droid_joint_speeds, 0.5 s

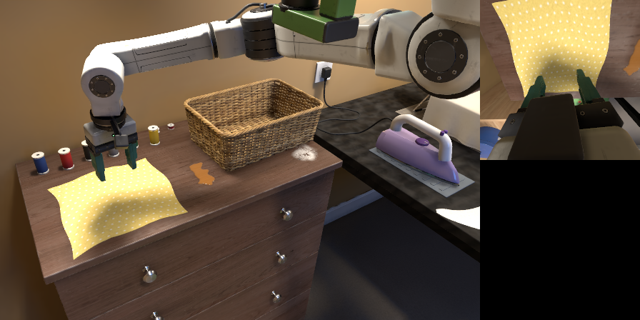R joints -3 81 -96 65 -101 77 -118, 807 369 105, 10 2 -99, 14 -99 0, 64. Torso joints 517. Camera 72 517 608, 69 -45 -56, -53 -85 2

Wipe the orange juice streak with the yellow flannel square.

[-0.08, -0.10, -0.03, -0.23, -0.03, -0.11, -0.12, 0.32, 0.000]
